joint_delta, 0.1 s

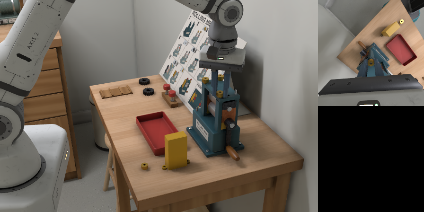R joints -15 28 92 0 60 127, 604 141 1055, 0 0 -100, -93 38 0, 18. Torso joints 528. Base. Camera 396 -794 1551, 4 87 -49, 100 -6 -3

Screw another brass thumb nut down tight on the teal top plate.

R500498502500500800482 B500500500
